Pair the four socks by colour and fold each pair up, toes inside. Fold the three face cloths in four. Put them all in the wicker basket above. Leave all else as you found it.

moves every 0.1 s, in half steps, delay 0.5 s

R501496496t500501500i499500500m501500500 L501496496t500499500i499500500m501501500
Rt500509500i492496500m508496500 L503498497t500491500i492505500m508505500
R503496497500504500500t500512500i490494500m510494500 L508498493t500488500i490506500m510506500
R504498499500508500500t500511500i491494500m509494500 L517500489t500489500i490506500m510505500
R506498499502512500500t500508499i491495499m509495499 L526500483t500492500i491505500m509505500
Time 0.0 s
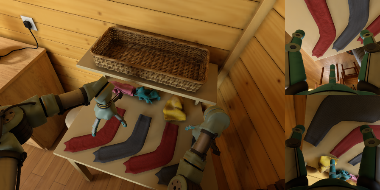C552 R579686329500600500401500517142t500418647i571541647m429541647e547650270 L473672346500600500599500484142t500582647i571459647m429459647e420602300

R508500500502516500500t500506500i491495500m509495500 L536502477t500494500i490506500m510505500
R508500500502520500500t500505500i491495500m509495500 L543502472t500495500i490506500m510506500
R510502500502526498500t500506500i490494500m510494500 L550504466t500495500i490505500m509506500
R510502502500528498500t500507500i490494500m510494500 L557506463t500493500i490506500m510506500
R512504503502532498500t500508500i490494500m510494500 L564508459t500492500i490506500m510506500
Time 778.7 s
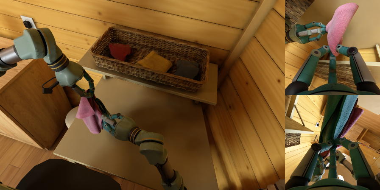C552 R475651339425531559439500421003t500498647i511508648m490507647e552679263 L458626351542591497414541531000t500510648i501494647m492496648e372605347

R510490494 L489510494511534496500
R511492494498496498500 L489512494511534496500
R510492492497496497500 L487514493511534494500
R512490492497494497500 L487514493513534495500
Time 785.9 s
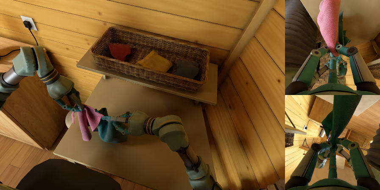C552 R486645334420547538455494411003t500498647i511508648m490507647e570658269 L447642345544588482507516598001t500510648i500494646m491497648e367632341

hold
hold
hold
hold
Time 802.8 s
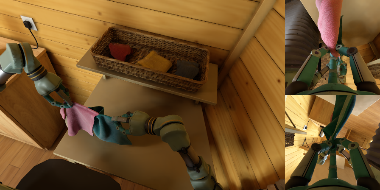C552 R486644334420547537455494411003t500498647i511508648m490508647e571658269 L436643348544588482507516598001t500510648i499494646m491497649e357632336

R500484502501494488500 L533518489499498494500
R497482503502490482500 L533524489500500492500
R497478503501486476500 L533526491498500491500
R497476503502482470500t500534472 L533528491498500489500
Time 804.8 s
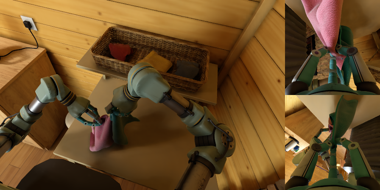C552 R484631337460590516500517402003t500498647i511509648m491508647e564612300 L464665341564574480510518598001t500510648i499494646m491497649e380666326

hold
hold
hold
hold
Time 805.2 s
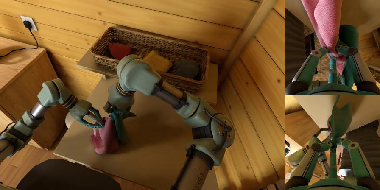C552 R484629338471595514510518402003t500498647i511509648m491508647e560603303 L466668341567571480510518598001t500510648i499494646m491497649e382671322

Li465525457
Lt500472479i473520469m536519465
L500498498t500496493i498506491m512504488
Lt500518499i522491500m487490497
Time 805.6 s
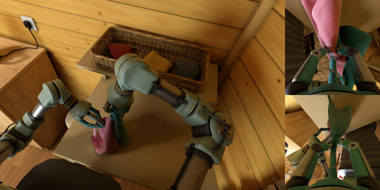C552 R484629338473595514512518402003t500498647i511509648m491508647e559602304 L466669341568570480510518598001t500510648i499494646m491497649e382672321

Lt500522500i528488502m481487499
Lt500523502i528488504m479485501
Lt500510501i515495502m489493501
Lt500502500i505500500
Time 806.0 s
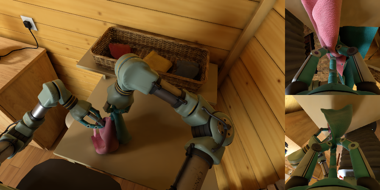C552 R484629338473595514512518402003t500498647i511509648m491508647e559602304 L466669341568570479510518598002t500510647i499494645m491497648e382672321

Lt500499500
Lt500495498i493504498m506504498
Lt500490497i488507496m512507496
Lt500489497i486508495m514508495
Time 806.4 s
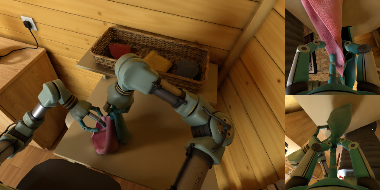C552 R484629338473595514512518402003t500498647i511509648m491508647e559602304 L466669341568570479510518598047t500533647i526483646m473484646e382672321

Lt500503502i505497502m495497502
hold
hold
Lt500503500
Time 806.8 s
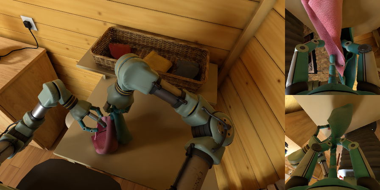C552 R484629338473595514512518402003t500498647i511509648m491508647e559602304 L466669341568570479510518598043t500531646i525486645m475485645e382672321

hold
hold
hold
hold
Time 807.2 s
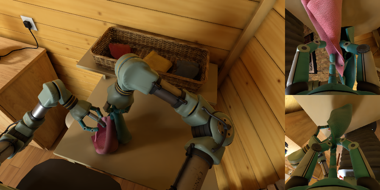C552 R484629338473595514512518402003t500498647i511509648m491508647e559602304 L466669341568570479510518598043t500530647i525486646m475485646e382672321

hold
L498496498
L494490499
L485482501
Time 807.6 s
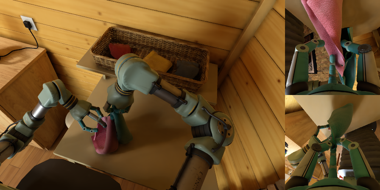C552 R484629338473595514512518402003t500498647i511509648m491508647e559602304 L466669341568570479510518598048t500532646i527484647m472484647e382672321

L474470505
L463460508e471470518
L457452511e465464521
L454450513e463462521
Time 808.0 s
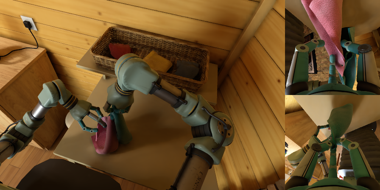C552 R484629338473595514512518402003t500498647i511509648m491508647e559602304 L466669341568570479510518598048t500532646i527484647m472484647e382672321

L454452515e462462516
L453454517498500498500
L453454519499500496500
L453454520498500491500
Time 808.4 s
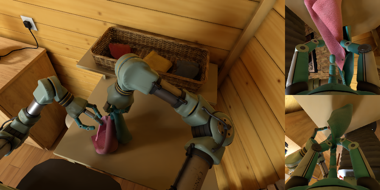C552 R484629338473595514512518402003t500498647i511509648m491508647e559602304 L462664342568570480510518598048t500532646i527484647m472484647e379669323

L453456520498500489500
L457460521496500489500
L466468517
L475474513497500493500
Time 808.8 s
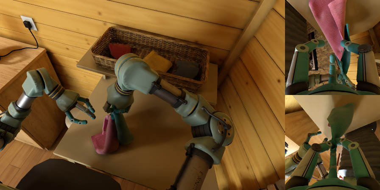C552 R484629338473595514512518402003t500498647i511509648m491508647e559602304 L454657345569570479510519598048t500532646i527484647m472484647e372663326

hold
hold
hold
hold
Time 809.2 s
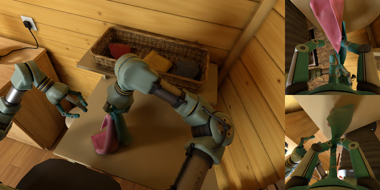C552 R484629338473595514512518402003t500498647i511509648m491508647e559602304 L446650348572566479511519597048t500532646i527484647m472484647e365658326

hold
hold
L503498497
hold
